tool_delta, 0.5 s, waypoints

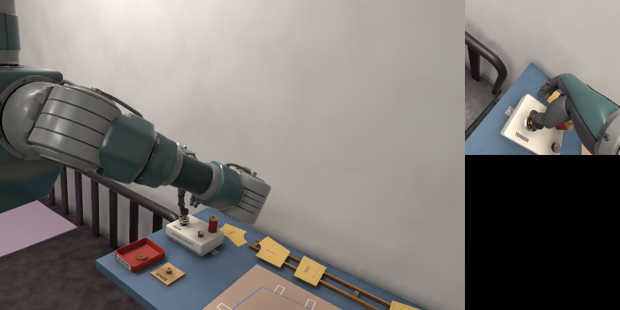R -94 486 959, 0 100 0, 54 0 84, 34, tips 22 22 125, 24 71 126, 6 71 126, -10 40 66, -21 39 59. Base. Camera 1471, 3 29 96, 99 -11 0

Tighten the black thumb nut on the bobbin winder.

R477488501500499500498t488501499i500500500m500500500r500500500l500500500 B500500499
